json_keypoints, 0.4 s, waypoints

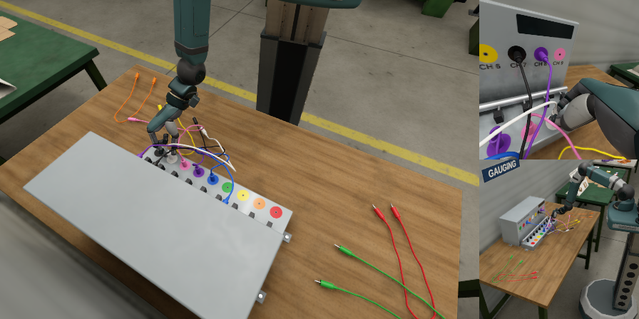R 638 -199 900, 41 28 -87, 56 -83 0, 0, tips 15 36 125, 16 57 125, 6 44 72. Camera 929 135 1447, -51 -20 -83, -35 94 -1
{"arm": {"points": [588.5, -233.3, 1003.7, 632.5, -191.2, 899.8, 643.7, -207.7, 899.8], "thumb": [15.0, 35.8, 124.5], "index": [15.9, 57.4, 125.3], "middle": [6.4, 43.7, 71.7]}}

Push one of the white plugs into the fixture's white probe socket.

{"arm": {"points": [584.8, -231.7, 994.5, 628.9, -189.6, 890.7, 640.1, -206.2, 890.6], "thumb": [19.0, 69.6, 107.7], "index": [21.8, 26.5, 108.4], "middle": [6.5, 43.8, 67.1]}}
